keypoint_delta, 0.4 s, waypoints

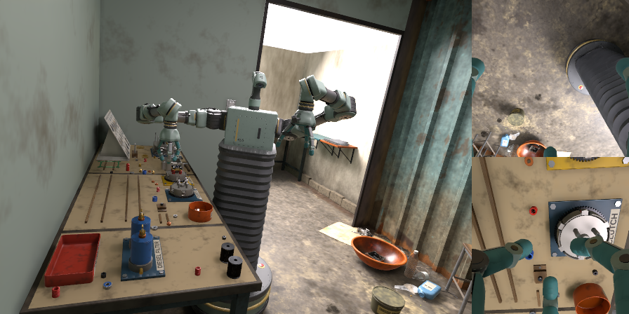R -274 376 1314, 1 100 -1, 97 -1 -23, 48, tips 0 -30 147, 28 16 147, -29 17 147. L 282 207 1136, 0 100 0, -99 0 10, 142, tips 0 82 147, 71 -41 147, -71 -41 147. Base. Camera 550, 3 24 97, 99 -13 0

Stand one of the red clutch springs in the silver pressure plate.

R389506515515500503481501503t500506500i492495499m507496499 L500500500499500500499500500 B500500500
